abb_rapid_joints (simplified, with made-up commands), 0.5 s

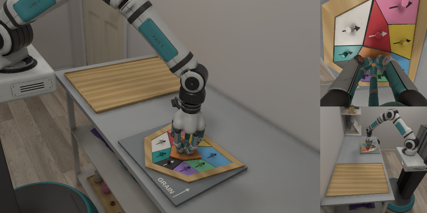R joints 50 47 86 0 46 13, 451 -463 40, 0 0 -100, 44 -90 0, 5, tips 0 -10 146, 10 -3 146, 6 9 146, -6 9 146, -10 -3 146. Torso joints 668. Base. Camera -70 -1023 641, 51 70 -51, 83 -56 6
MoveAbsJ [49.9,47.4,86.4,0.3,46.1,13.4], v10, fine, tool0;
g_MoveTo 5.5;
Set_thumb [0.0,-10.2,145.7];
Set_index [9.9,-3.0,146.0];
Set_middle [6.4,8.8,146.1];
Set_ring [-6.5,9.0,146.1];
Set_little [-10.2,-3.3,146.2];
Set_torso [667.6];
Set_base [0.0,0.0,0.0];

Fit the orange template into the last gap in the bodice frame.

MoveAbsJ [50.0,48.1,86.3,0.3,45.4,13.4], v20, fine, tool0;
g_MoveTo 12.2;
Set_thumb [0.0,7.8,133.7];
Set_index [-16.9,5.1,125.2];
Set_middle [-9.7,-14.2,124.7];
Set_ring [10.3,-14.7,124.6];
Set_little [17.8,5.9,123.2];
Set_base [-0.1,-0.1,0.0];
